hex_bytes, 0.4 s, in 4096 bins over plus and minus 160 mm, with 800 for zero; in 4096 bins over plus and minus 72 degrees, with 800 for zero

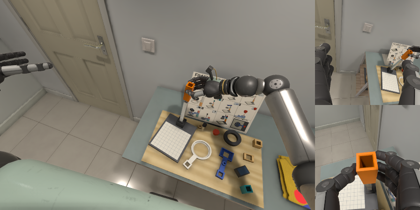R 157 515 478, -69 55 47, 56 0 83, 27, tips 0 -23 144, 23 21 146, 0 22 146, -23 22 146. L -386 297 380, 51 36 78, 86 -23 -45, 126, tips 0 76 145, 23 -74 147, 0 -74 147, -23 -74 147. Base. Camera 1633, 0 80 59, 100 0 0

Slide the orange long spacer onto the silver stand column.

7CA7FF82D800800800E7F800800800800800800800800800800800800800800800800800800000800800800800800800800800800800800800800800800
